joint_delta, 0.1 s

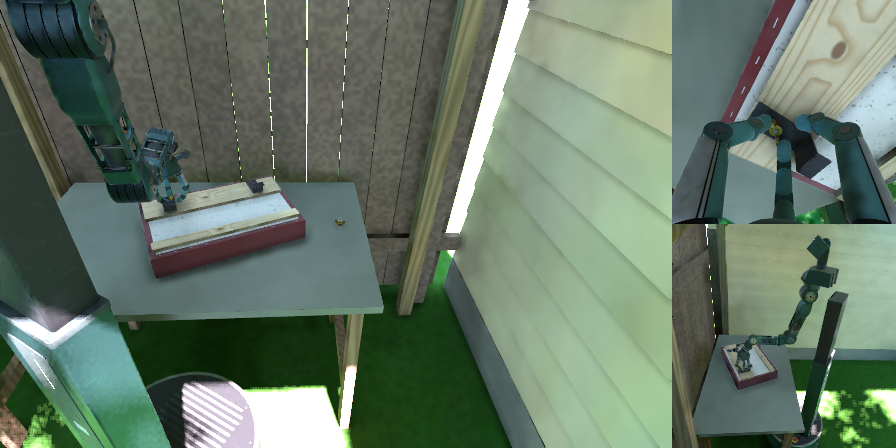R joints -36 9 85 17 -56 154, 403 264 110, 0 1 -100, -54 -84 -1, 31, tips 0 -25 152, 21 12 152, -19 11 151. Torso joints 837. Base. Camera -319 -678 819, 73 35 -59, 46 -89 5

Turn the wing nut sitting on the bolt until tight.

R513514491558457395505t500508496i502501500m487507502 B500500500
